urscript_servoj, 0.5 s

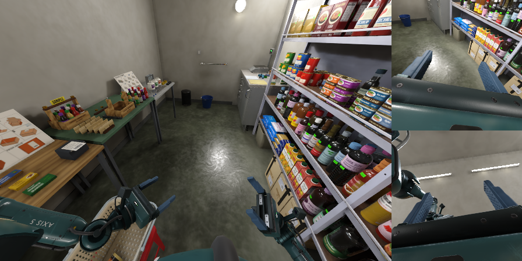R joints -1 24 -24 86 -14 81 -122, 357 -116 1046, 12 65 75, 99 -17 -1, 100. L joints 62 73 -124 134 -63 -49 -70, 363 182 983, 84 -47 -26, -52 -84 -15, 91. Torso joints 493. Base. Head 10 35. Camera 116 15 1438, 81 14 -57, 17 -98 0
servoj([-0.0230, 0.4153, -0.4142, 1.5077, -0.2359, 1.4176, -2.1233]) # right
rq_move(23) # right
servoj([1.0800, 1.2821, -2.1640, 2.3432, -1.1026, -0.8634, -1.2170]) # left
rq_move(44) # left
set_torso([0.493])
set_base([0.000, 0.000, 0.0000])
set_head([0.1752, 0.6113])

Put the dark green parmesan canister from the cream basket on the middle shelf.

servoj([-0.0238, 0.4162, -0.4138, 1.5117, -0.2356, 1.4150, -2.1226]) # right
servoj([1.0322, 1.3245, -2.1649, 2.2561, -1.3108, -0.7040, -1.3800]) # left
set_torso([0.492])
set_base([0.000, 0.000, 0.0002])
